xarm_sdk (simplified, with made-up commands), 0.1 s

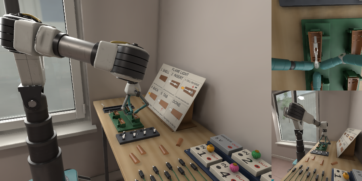R 475 -75 25, 1 5 -100, -86 52 2, 14, tips 0 -14 167, 12 7 168, -11 6 167. Base. Camera 169 -924 492, 34 88 -33, 93 -36 0
arm.set_servo_cartesian([474.9, -74.6, 25.0, 178.9, 2.8, -121.2])
arm.set_gripper_position(67)
arm.move_thumb(0.0, -13.6, 167.1)
arm.move_index(12.3, 6.6, 168.0)
arm.move_middle(-10.5, 6.4, 167.1)
base.move(0.0, 0.0, 0.0)

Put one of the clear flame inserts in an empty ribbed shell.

arm.set_servo_cartesian([475.0, -75.0, 41.9, 178.9, 2.8, -121.2])
arm.set_gripper_position(73)
arm.move_thumb(0.0, -13.5, 167.2)
arm.move_index(12.3, 6.7, 167.9)
arm.move_middle(-11.5, 7.4, 167.1)
base.move(0.0, 0.2, 0.0)
